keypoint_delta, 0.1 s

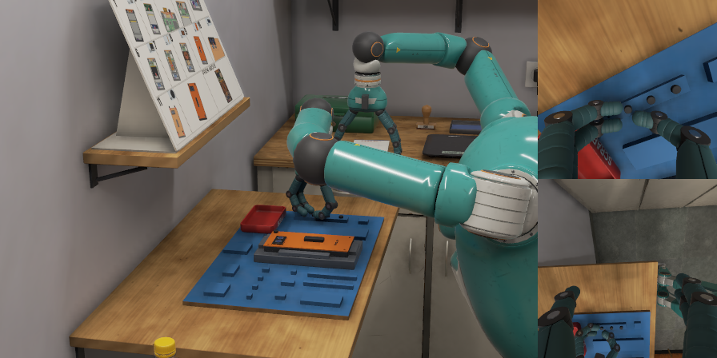R 217 572 2025, 0 100 1, 97 1 -24, 126, tips 0 -75 146, 12 74 147, -12 74 147. L 80 685 1863, -4 100 4, 72 6 -69, 11, tips 0 14 130, 12 -13 131, -12 -13 130. Base. Camera 1602, -1 30 95, 100 2 0

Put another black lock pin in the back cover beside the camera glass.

Rt500500500i500500500m500500500 L500500500495500505505501495t500495500i500505500m500505500 B500500500
